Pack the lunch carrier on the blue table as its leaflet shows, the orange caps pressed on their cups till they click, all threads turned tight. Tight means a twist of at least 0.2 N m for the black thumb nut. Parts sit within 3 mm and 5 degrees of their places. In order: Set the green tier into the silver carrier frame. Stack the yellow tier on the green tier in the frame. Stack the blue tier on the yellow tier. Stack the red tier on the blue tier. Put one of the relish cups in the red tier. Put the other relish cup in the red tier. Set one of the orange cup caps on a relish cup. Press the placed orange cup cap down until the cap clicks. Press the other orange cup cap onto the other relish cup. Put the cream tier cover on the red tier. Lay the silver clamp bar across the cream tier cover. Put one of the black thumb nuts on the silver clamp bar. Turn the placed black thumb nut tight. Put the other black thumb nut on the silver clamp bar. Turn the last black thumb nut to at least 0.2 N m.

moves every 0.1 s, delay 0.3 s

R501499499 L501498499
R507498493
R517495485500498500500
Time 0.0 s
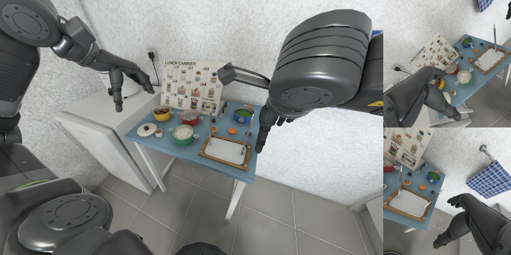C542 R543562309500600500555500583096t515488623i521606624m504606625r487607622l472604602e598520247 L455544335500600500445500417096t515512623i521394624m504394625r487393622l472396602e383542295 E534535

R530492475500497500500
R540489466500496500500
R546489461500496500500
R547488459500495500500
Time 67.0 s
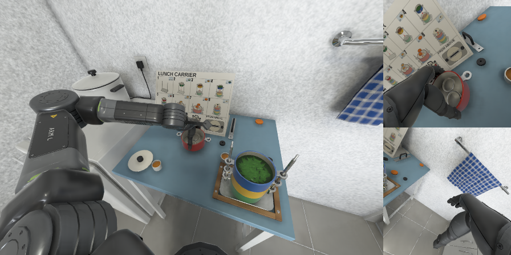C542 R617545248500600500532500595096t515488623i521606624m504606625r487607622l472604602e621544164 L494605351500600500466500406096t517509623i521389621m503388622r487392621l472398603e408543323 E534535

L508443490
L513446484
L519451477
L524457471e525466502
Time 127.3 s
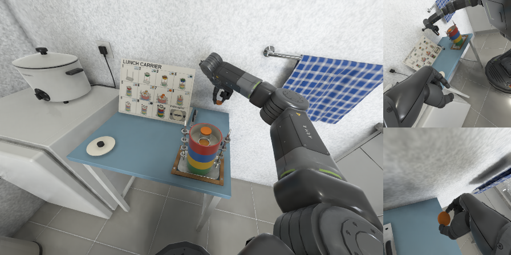C542 R545587403499600501589500545021t515522624i515571625m506545562r490542556l478542551e574549331 L387545253501600500430501428005t515468624i515438626m506457574r490460566l478461559e377538175 E469535

R484481446498513500500e498449487
R484480446498513500500e495451485
R484481446499513500500e493455484
R483481446499513500500e489458484
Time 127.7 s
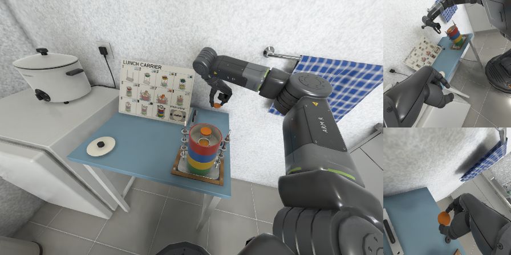C542 R538579382500600501596500529021t515522624i515571625m506545562r490542556l478542551e577536328 L387545253501600500430501428005t515468624i515438626m506457574r490460566l478461559e377539175 E469535

R483481446499513500500e488462484
R483480446498513500500e487465483
R483480447498512500500e487469483
R483481447499512500500e487472483
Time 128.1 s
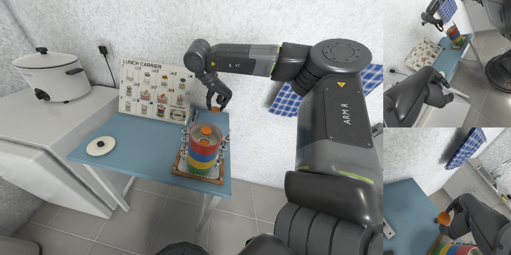C542 R531572361500600501599500513021t516522624i515571625m506545562r490542556l478542551e576518322 L387545253501600500430501428005t515468624i515438626m506457574r490460566l478461559e377539175 E469535

R483481447499512500500e487474484
R483481446499513501500e488476484
R484488448499513501500e487481487
R485497452499511500500e487486490
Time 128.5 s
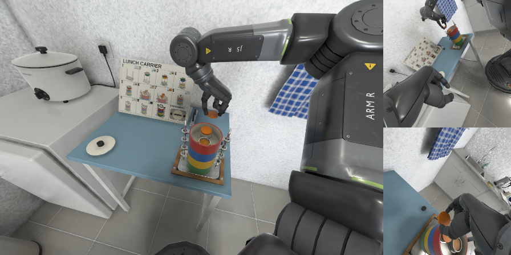C542 R525564340500600501600500497021t516522624i515571625m506545562r490542556l478542551e571505316 L387544253501600500430501428005t515468624i515438626m506457574r490460566l478461559e378539175 E469535

R489510466499508500500e488493496
R494519482
R499517495
R501509499t500516497i503482496r500501500
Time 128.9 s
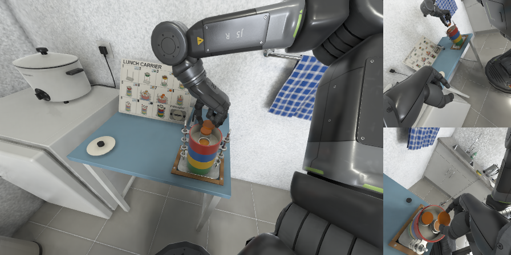C542 R518561322500600501598500482021t516522624i515571625m506545562r490542556l478542551e566497310 L387545253501600500431501428005t515468624i515438626m506457574r490460566l478461559e377539175 E469535

R501501500
hold
hold
hold
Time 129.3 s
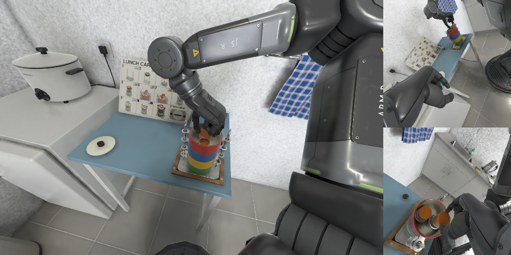C542 R518566319500600500598500480021t515522624i516570625m506545562r490543556l478542551e564498311 L387545253501600500430501428005t515468624i515438626m506457574r490460566l478461559e377539175 E469535

hold
Rt501518496i501484496
hold
R502500500
R503500501
hold
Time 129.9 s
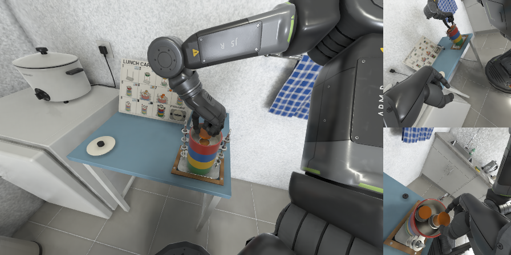C542 R517566319500600500598500480021t515521625i516570625m506545562r490543556l478542551e564498311 L387545253501600500430501428005t515468624i515438626m506457574r490460566l478461559e378539175 E469535

hold
hold
R502507499
R502514500
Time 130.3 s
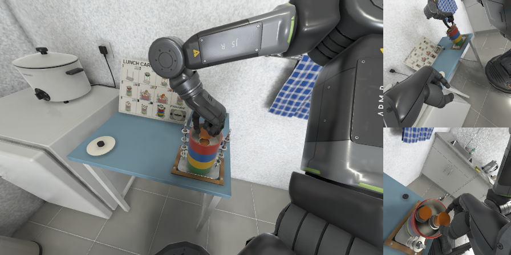C542 R518566319500600500598500480021t515521624i515570625m506545562r490543556l478542551e565498311 L387545253501600500431501428005t515468624i515438626m506457574r490460566l478461559e378539175 E469535

R502517500
R501514500
R501511500500501500500
R501509500t502518496
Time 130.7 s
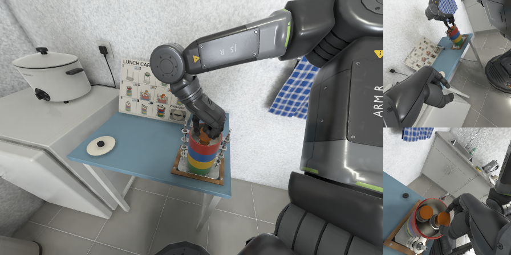C542 R518570319500600500598500480021t515521624i515570625m506545562r490543556l478542551e564499312 L387545253501600500431501428005t515468624i515438626m506457574r490460566l478461559e378539175 E469535

R502505499
hold
hold
hold
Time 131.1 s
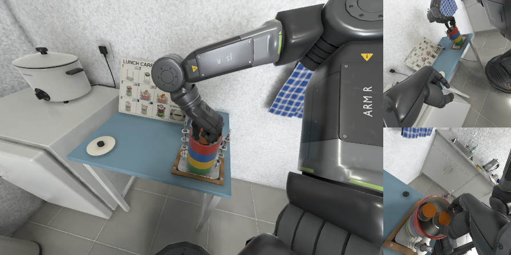C542 R518574319500600500598500479021t515521624i515570625m506545562r490543556l478542551e563501314 L387545253501600500431501428005t515468624i515438626m506457574r490460566l478461559e378539175 E469535

Rt501509498i501492498
Rt499500500i500499500
Rt500499500i500501500
Rt500498500i500501500
Rt500498500i500502500
R501500500t500498500i500503500
Rt500497500i500503500
Rt500499500m500499504r500498503l500499501
Rm500498507r500497504l501497503
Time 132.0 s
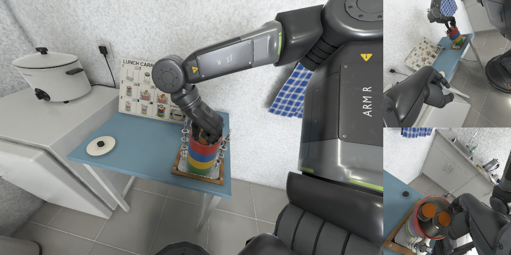C542 R518574319500600500598500479026t515518625i515573625m506545562r490543556l478542551e564501314 L387545253501600500430501428005t515468624i515438626m506457574r490460566l478461559e378539175 E469535

Ri500501500m500499508r500498507l501498505
R501497500m500500507l500499503
R501493500m500500505r500500504l500500502
R500490499l501499502
R500490499r500500502l501499502
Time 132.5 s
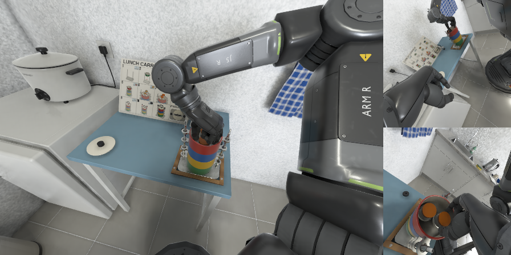C542 R518575319500600500598500479028t515517625i515575625m506543569r490540561l479539554e563501314 L387545253501600500430501428005t515468624i515438626m506457574r490460566l478461559e378539175 E469535

R501492499m500500501r500500502e500495496
Rl500500501
R501498500
Rl500501501
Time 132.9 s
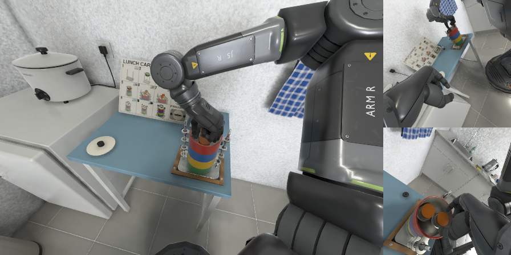C542 R518572319500600500598500479028t515517625i515576625m506543574r490540565l479538557e564500314 L387545253501600500430501428005t515468624i515438626m506457574r490460566l478461559e378539175 E469535

hold
Rt500503500i500497500l500501501
Rt500509500i500491500
Rt500512500i500488500
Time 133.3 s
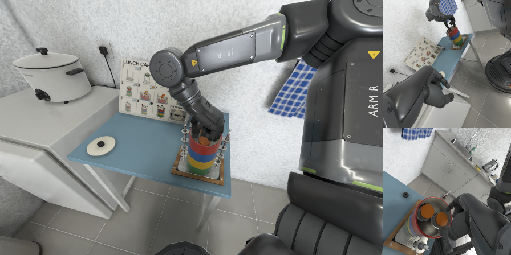C542 R517571319500600500598500479028t515517625i515576625m506543574r490540566l479539559e563499313 L387545253501600500431501428005t515468624i515438626m506457574r490460566l478461559e377539175 E469535

Rt500512500i501488500
Rt500504499i500495499
Rt501514496i502485496m500500498r500500498l501500498
Rt500503500i500498500m500501500r501500500l501500500
